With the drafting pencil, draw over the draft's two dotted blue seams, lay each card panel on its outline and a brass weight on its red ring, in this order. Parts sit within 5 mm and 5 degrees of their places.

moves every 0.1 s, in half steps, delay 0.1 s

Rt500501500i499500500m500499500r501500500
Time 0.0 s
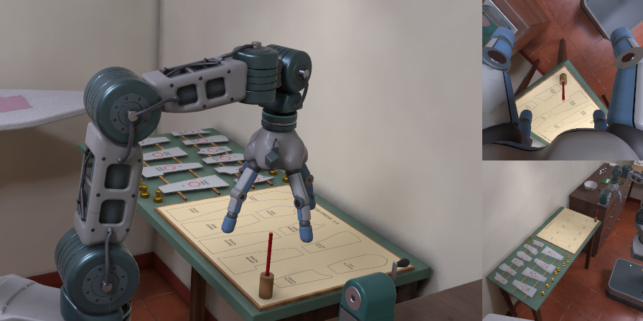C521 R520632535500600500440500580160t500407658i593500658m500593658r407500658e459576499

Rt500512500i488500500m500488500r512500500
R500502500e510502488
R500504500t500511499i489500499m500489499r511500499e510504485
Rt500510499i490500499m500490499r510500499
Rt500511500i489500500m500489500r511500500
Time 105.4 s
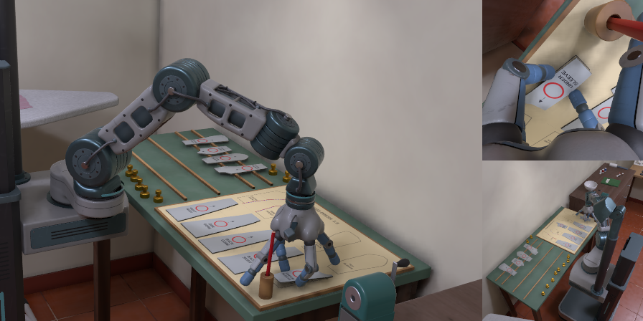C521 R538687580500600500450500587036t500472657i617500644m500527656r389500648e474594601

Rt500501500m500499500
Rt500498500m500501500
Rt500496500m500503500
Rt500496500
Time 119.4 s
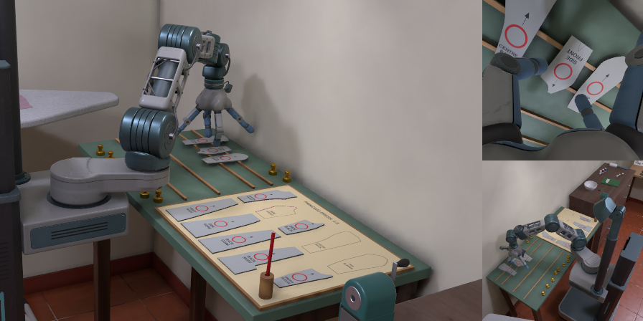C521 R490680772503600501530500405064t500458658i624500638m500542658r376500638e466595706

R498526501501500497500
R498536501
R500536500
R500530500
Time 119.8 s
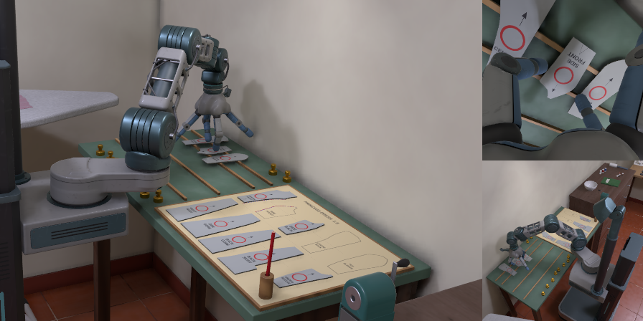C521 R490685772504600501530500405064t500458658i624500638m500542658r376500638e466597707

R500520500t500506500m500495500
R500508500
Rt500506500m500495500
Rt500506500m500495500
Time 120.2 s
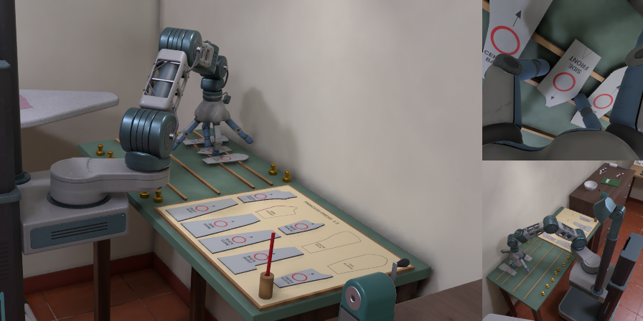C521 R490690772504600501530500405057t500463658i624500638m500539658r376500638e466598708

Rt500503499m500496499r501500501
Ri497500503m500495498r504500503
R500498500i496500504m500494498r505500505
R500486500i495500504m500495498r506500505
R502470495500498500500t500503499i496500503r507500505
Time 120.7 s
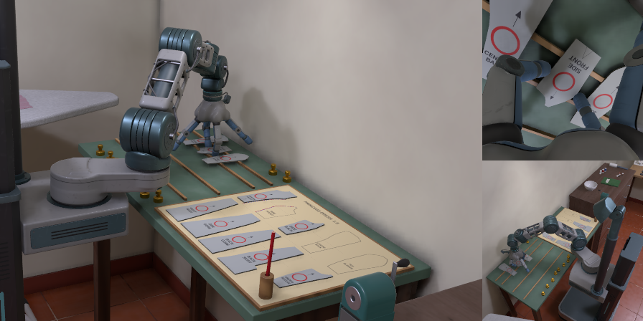C521 R490689772504600501530500405055t500464658i621500641m500537657r380500641e466598708

R507460474500492500500
R513460452498482501500i494500504m500496499r505500504
R517470434498466501500i494500505r504500503e506478438
R519482424498452501500
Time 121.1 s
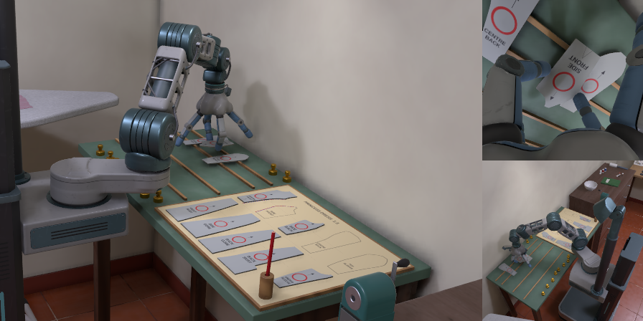C521 R492681765504600501540499408054t500464657i616500645m500537657r386500646e466594702

R518490427498446501500
R517496434498444501500
R516500437497442499500i502500498
R517498434496442500500
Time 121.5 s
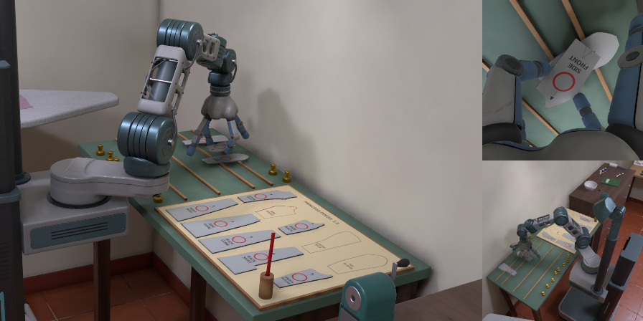C521 R496680750503600501573499432055t500464657i612500648m500538657r389500648e467589688

R516498437496444502500
R517500439498444501500i498500501
R519500438498442501500
R521500437498442501500
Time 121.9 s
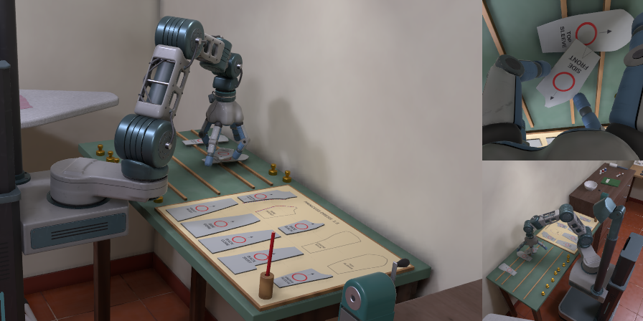C521 R499679736503600501595498469054t500464657i613500647m500538657r389500648e468586678

R522500439498444501500
R522500439497444499500
R523500440497442499500
R526500441498442501500
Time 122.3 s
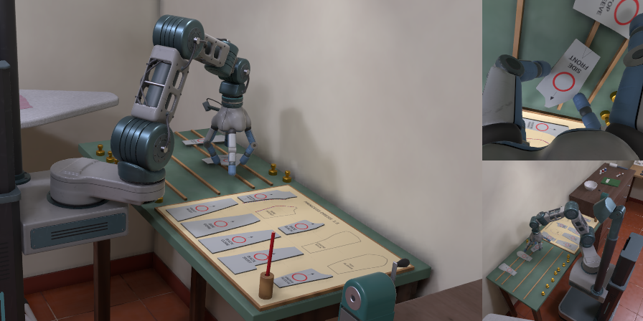C521 R504679723502600501599498512054t500464657i612500647m500538657r389500648e468584668

R527500440498442501500
R527500440498444501500
R530500441498444501500
R530500441497442499500
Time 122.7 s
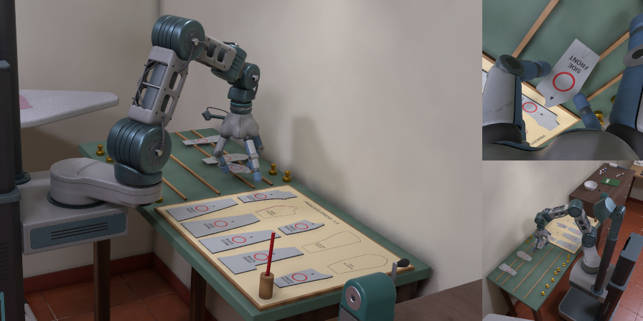C521 R511679709501600501582499557054t500464657i612500647m500538657r389500648e468582659

R531500443497442499500
R532498445498444501500
R535500443498444501500e509510470
R536500445498442501500
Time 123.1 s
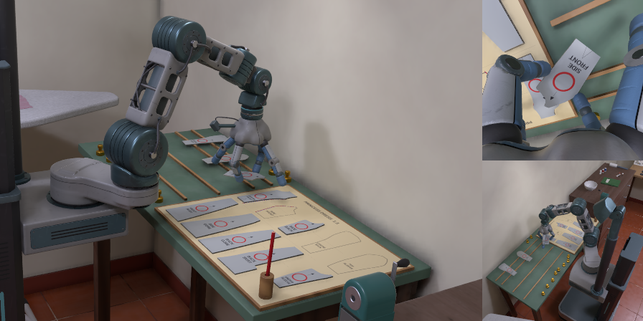C521 R517679698501600500556499583054t500464657i612500647m500538657r389500648e469582654

R536500445500442500500
R537500446500444500500
R537500446500444500500
R536502445499442498500
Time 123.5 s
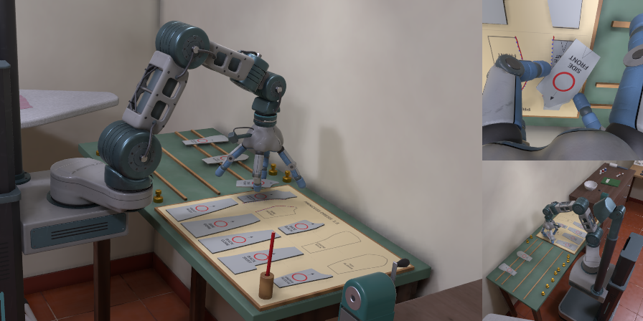C521 R525679686500600500516500599054t500464657i612500648m500538657r389500648e471584648

R541506440499444498500
R543510436498448501500
R542518442498462501500
R534528453500478500500
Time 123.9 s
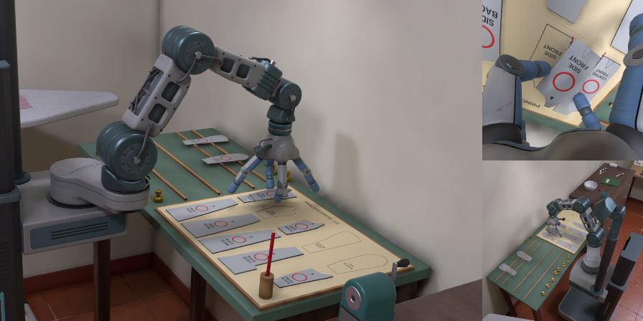C521 R535682671499600500474500596054t500464657i612500648m500538657r389500648e476586643

R519530472
R506526490499498498500
R500516500
hold
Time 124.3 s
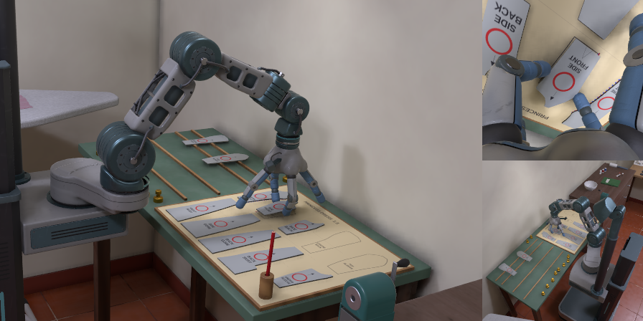C521 R537687667500600500470500595054t500464657i612500648m500538657r389500648e479588642

hold
hold
R500500500500498500500
R500500500500494500500t500502499m500497499
Rt500501500m500499500
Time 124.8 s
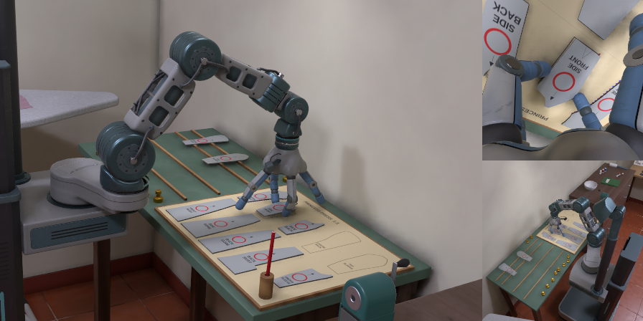C521 R537687667500600500469500595054t500464657i612500648m500538657r389500648e479588642

Rt500499500m500501500
Rt500497500m500503500
Rt500496500m500504500
Rm500503500
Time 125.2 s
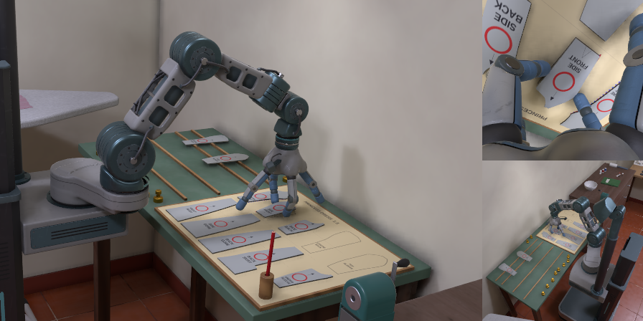C521 R537687667500600500467500594058t500462657i612500648m500540657r389500648e479588642

Rt500497500i506500496m500501500r494500496
Ri509500493r491500493
R500498500i510500493r490500492
R498486501i507500494r493500494
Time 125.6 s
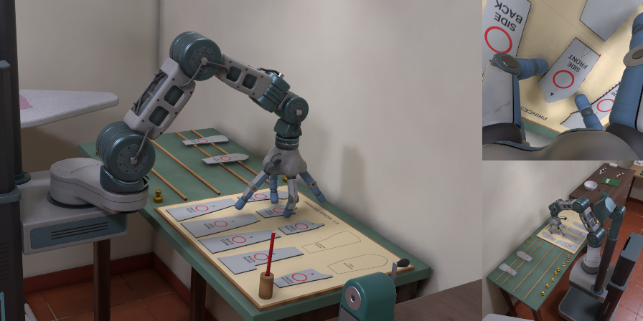C521 R537687667500600500467500594064t500459657i616500645m500542657r384500645e479588642

R497474506r495500496
R487470527i502500498
R478474552500498500500r498500498
R468482576500496500500
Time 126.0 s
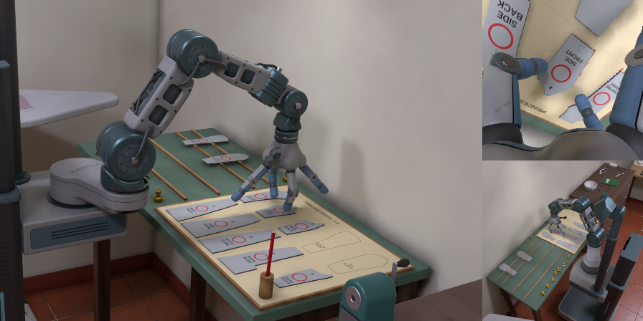C521 R536683670500600500467500595064t500458657i623500639m500542657r377500639e477587642

R459490589500496500500
R457496595501496502500e491502539
R457498598501496502500e495506541
R458500597500494500500
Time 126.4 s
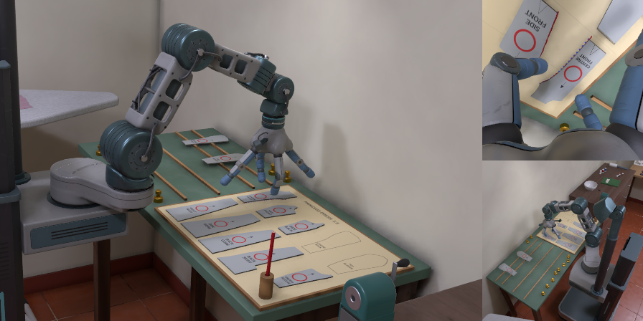C521 R528680688500600500465500594064t500458657i623500639m500542657r376500638e474585650

R458500597500494500500
R457500598500496500500
R457500595501496502500
R457500595501494502500
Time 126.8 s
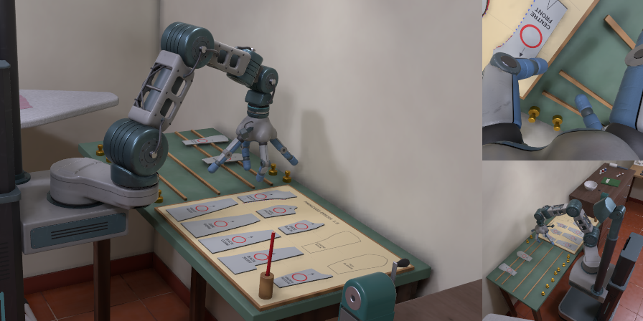C521 R519680709500600500462501592064t500458657i623500639m500542657r376500638e473586661

R458500597502494499500
R457500598502494499500
R457500595
R460500591500496500500e496524561
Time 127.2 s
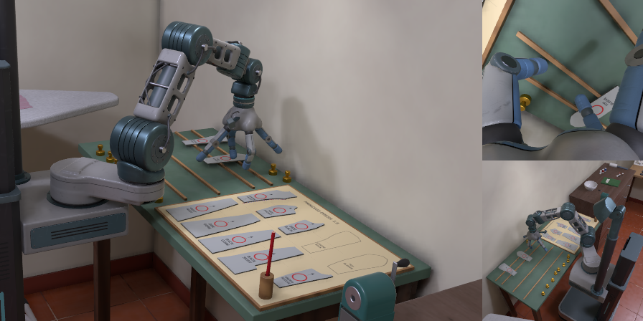C521 R509680730500600500458500591064t500458657i623500639m500542657r376500638e473588674

R461500589500496500500
R466500577
R474500561502498499500
R482500543
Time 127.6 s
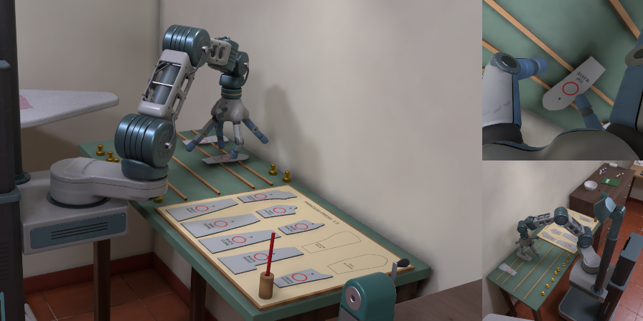C521 R500680751500600499456500590064t500458657i623500639m500542657r376500638e471593689

R487500527
R494500514
hold
hold
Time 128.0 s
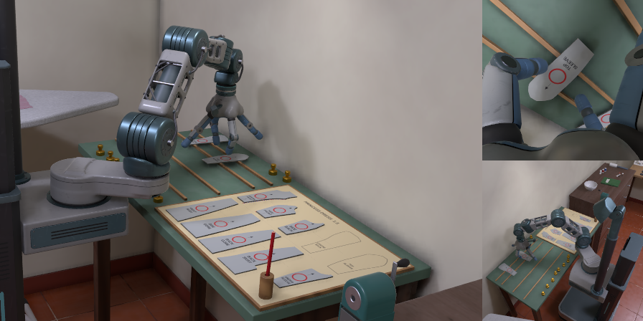C521 R498680756500600500455500589064t500458657i623500639m500542657r376500638e471594692

hold
R499512498500498500500
R500526496498496501500
R500536496
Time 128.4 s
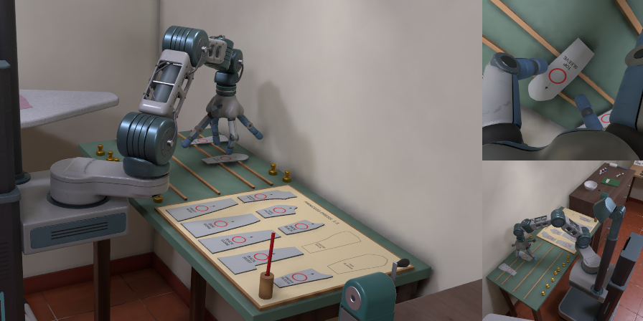C521 R498681756500600500455500589064t500458657i623500639m500542657r376500638e471594692

R501536497
R500530500
R500520500
R500510500
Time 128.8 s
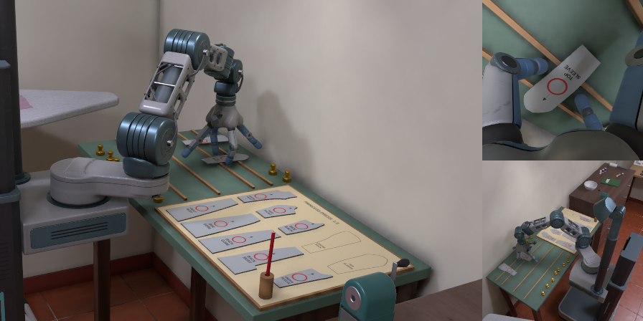C521 R498688755500600499454501589064t500458657i623500639m500542657r376500638e472596694

hold
hold
Rt500505500m500495500
hold
Rt500505500m500495500
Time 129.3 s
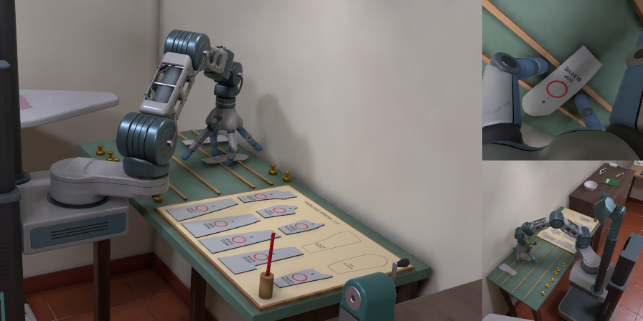C521 R498690755500600499454500589063t500459657i623500639m500541657r376500638e472597694

Rt500505500m500495500
Rt500505500m500495500
Rt500505500m500495500
Rt500501500m500499500
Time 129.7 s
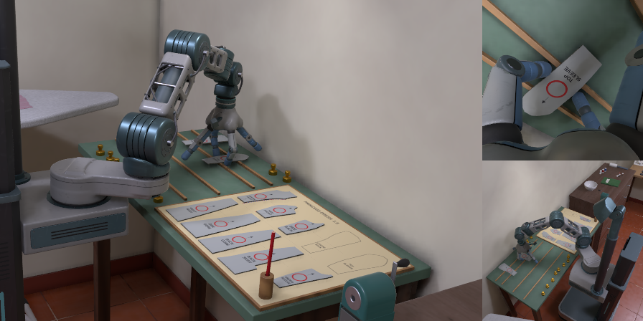C521 R498690755500600499454500589049t500467658i623500639m500534658r376500638e472597694

Rt500503499i499500501m500495498r502500502
R500498500i497500503r504500503
R500486500t500504499i495500504m500493498r505500504
R500472496r505500504
R507462478i496500503m500494499r507500505
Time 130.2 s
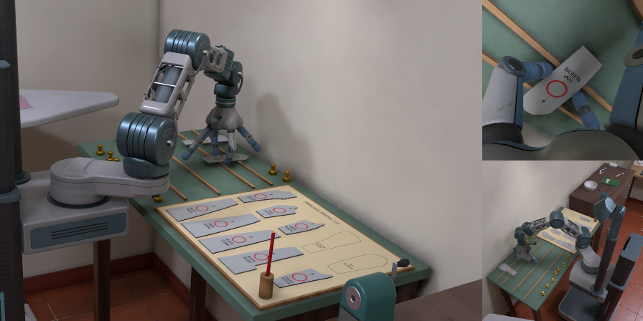C521 R498688755500600499454500589048t500467658i621500641m500534657r379500641e472596694

R515460456i494500504
R526468430i494500505r505500504
R532480411
R536490402i497500503r503500502
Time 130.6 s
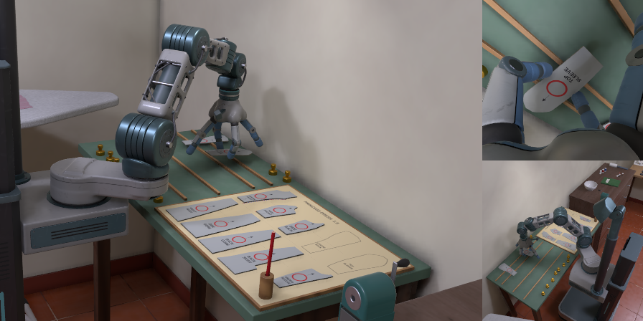C521 R501681746500600500454500589048t500467658i615500645m500534658r386500646e471591685

R535496400i499500500
R535498400i502500498e498486428
R537498399i504500497e497488429
R537500399e496490432
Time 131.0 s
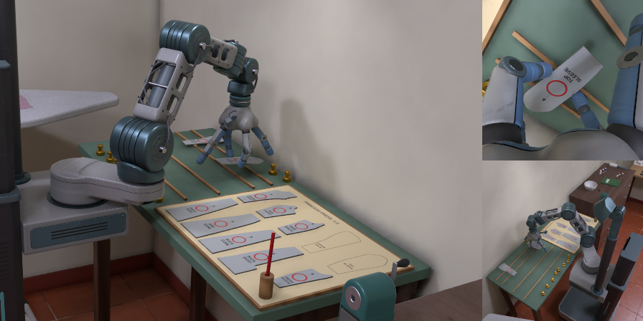C521 R510680722500600500454500589048t500467658i614500647m500534658r389500648e471586666

R536500402
R538500401
R540500400500502500500
R541500402
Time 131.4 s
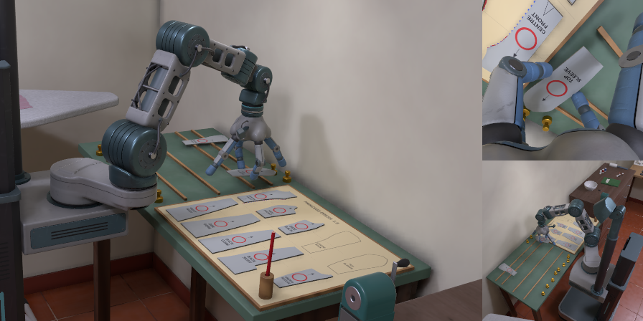C521 R517679703500600500454500589048t500467658i616500645m500534658r389500648e471585656

R542498403
R543500402
R546500403
R547500405
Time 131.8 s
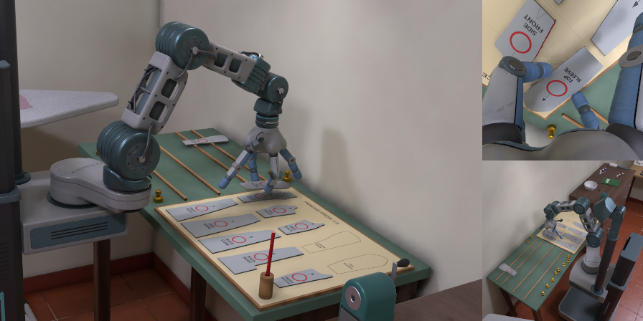C521 R527679679500600500454500589048t500467658i616500645m500534658r389500648e472584643

R548500407
R550500406
R552500405e521518462
R552500407
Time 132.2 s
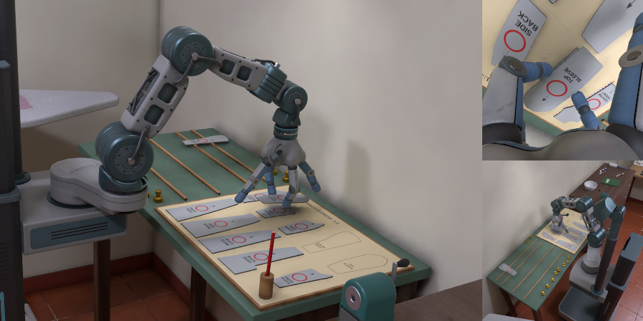C521 R538679658500600500454500589048t500467658i616500645m500534658r389500648e476586635

R553500408
R555500412
R557500411
R557500411
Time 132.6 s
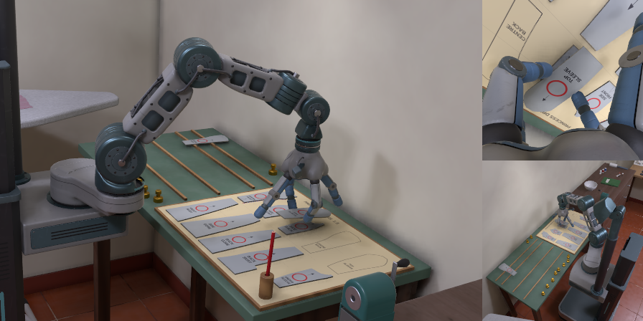C521 R548679641499600500454499589048t500467658i616500645m500534658r389500648e481590630

R557500411
R560500412
R560502412499502498500
R556506414
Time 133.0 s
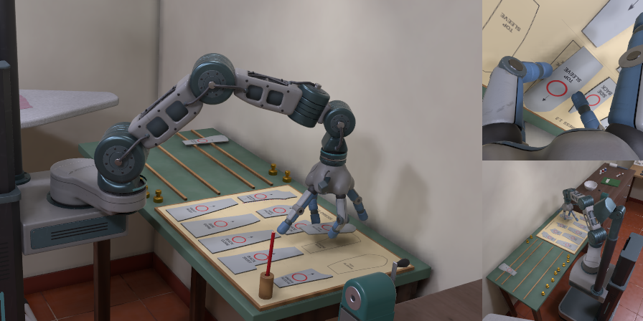C521 R561679621499600500454499589048t500467658i616500645m500534658r389500648e491597623

R552512418
R542522435
R532530454
R517528477
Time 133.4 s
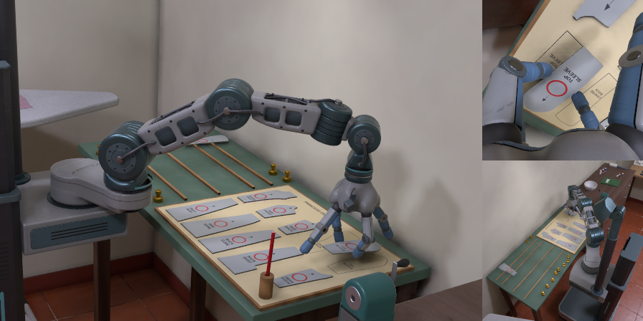C521 R572682604499600501455499589048t500467658i616500645m500534658r389500648e502609617

R507524492
R502514499
hold
hold
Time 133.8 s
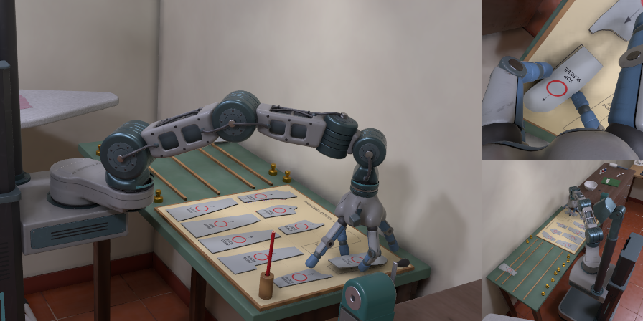C521 R574687601500600500455500589048t500467658i616500645m500534658r389500648e504614616

Rt500503499m500496498
Rt500501500m500499500
Rt500499500m500501500
Rt500496500m500503500
Rm500503500
hold
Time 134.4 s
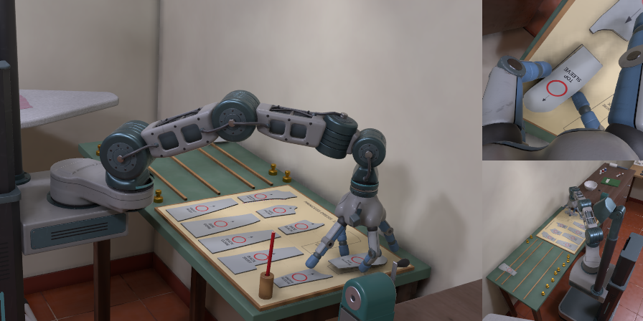C521 R574687601500600500455500589052t500465658i616500645m500536658r389500648e504614616

Ri504500497r494500496
Ri506500495r492500494
R501498502i506500495r490500492
R499486503i505500496m500499500r492500494e498502496
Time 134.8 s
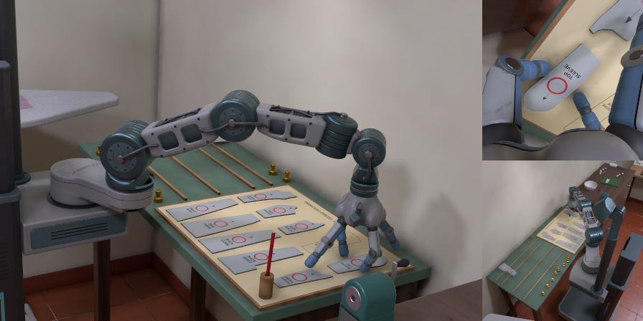C521 R574687601500600500455500589055t500463658i620500642m500537658r383500644e504614616

R495474507
R482472525i502500498r497500498
R470474550t500501500m500499500r499500499
R456480571
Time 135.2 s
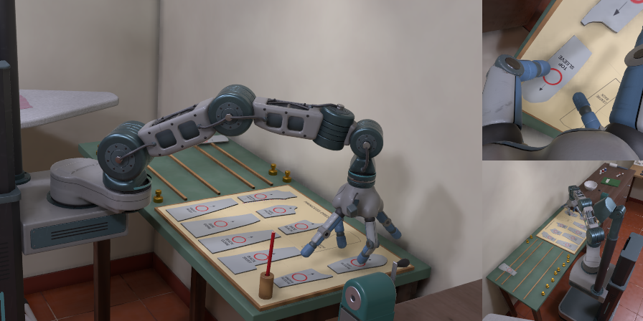C521 R572682605500600500455500589054t500463658i623500639m500537658r377500639e502611617

R446488583
R443494589
R442498592
R442500592
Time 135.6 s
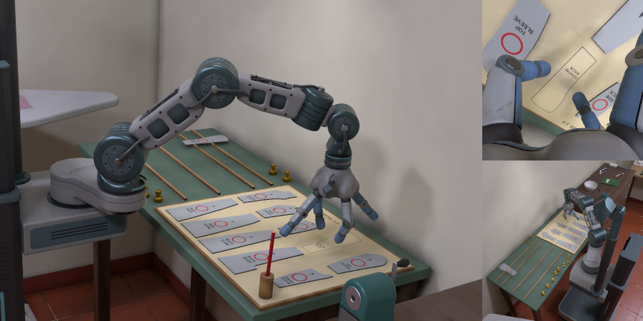C521 R560680623501600499455501589053t500464658i624500638m500536658r376500638e491598623

R442500592502500499500
R444498591e457474525
R444498591503502501500
R444500591
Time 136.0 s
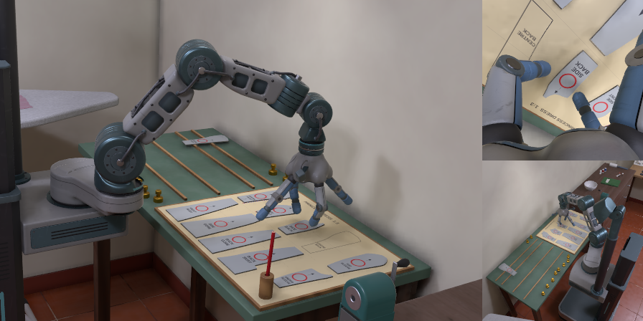C521 R548680643502600500455501589053t500464658i624500638m500536658r376500638e482590630

R445500592
R447500592502500499500
R447500592
R447500592
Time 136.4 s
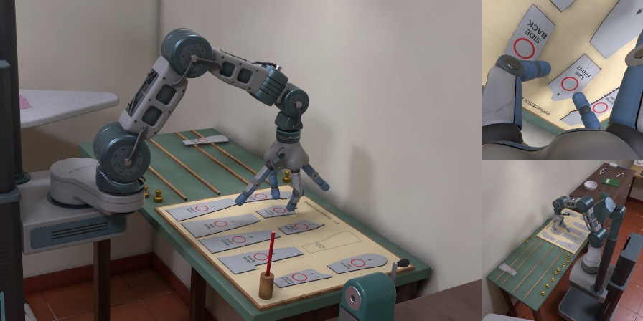C521 R536680662502600501456500590053t500464658i624500638m500536658r376500638e474586636

R448500593
R449500592500500500500
R450500594
R451498596502500499500e491504539
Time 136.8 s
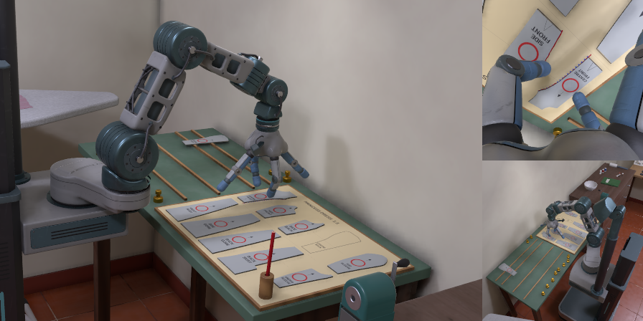C521 R523680685503600501457501590053t500464658i624500638m500536658r376500638e469583647

R451500596
R452500593
R454500597502500499500
R457500598
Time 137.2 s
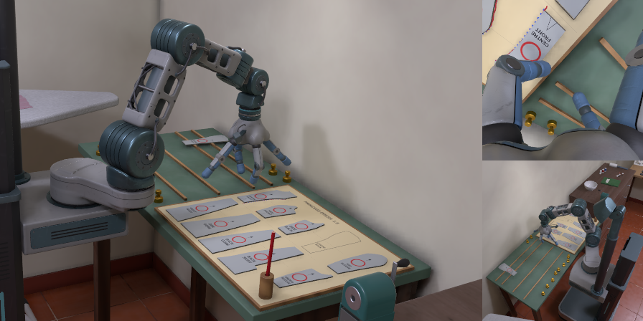C521 R514680703503600501457500590053t500464658i624500638m500536658r376500638e468583654

R457500598
R457500598
R458500597502502499500
R459500598
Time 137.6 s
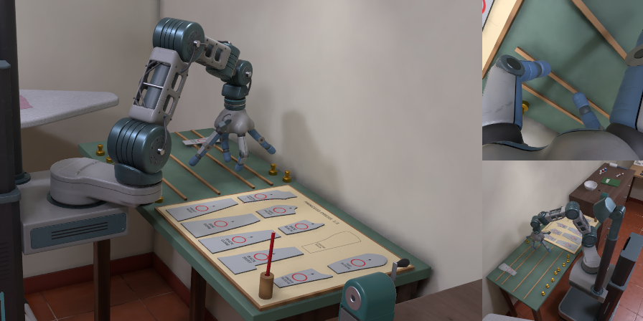C521 R505680725504600502457500590053t500464658i624500638m500536658r376500638e468585666

R459500598502500499500e497520567
R461500597e497528567
R462500599
R462500599501500497500
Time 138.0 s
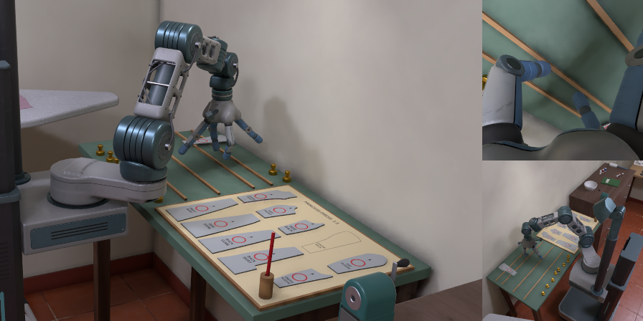C521 R495680749504600502458500591053t500464658i624500638m500536658r376500638e467590685

R460500600
R460500600502500499500
R464500598
R463502597502500499500
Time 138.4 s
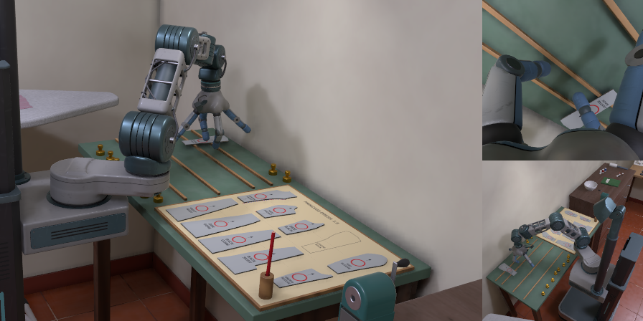C521 R487680771505600502458500591053t500464658i624500638m500536658r376500638e464596702

R463500592
R469500578
R475500563
R483500545
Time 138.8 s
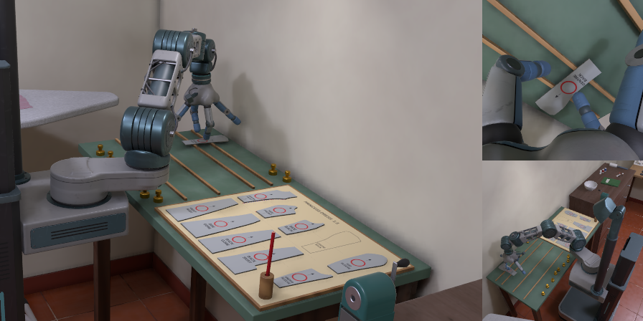C521 R480680786505600502458500591053t500464658i624500638m500536658r376500638e461601714

R488500529502500499500
R496500514
hold
hold
